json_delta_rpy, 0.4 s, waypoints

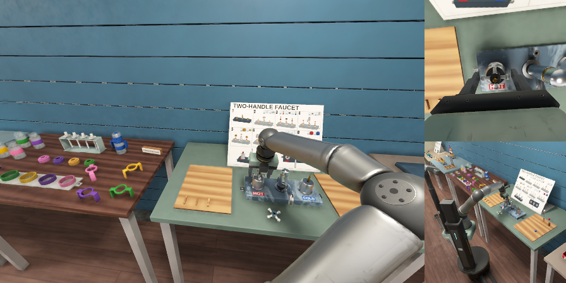R 332 -435 96, 19 -19 -96, -71 -70 0, 71. Base. Camera 4 94 595, 68 -54 -49, -62 -79 0

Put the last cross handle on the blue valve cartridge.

{"arm": {"position": {"x": -11.7, "y": 5.2, "z": 31.3}, "rotation": {"roll": -0.6, "pitch": 2.5, "yaw": 6.4}}, "base": {"forward": 0.1, "left": 0.1, "turn_left": 0.0}}
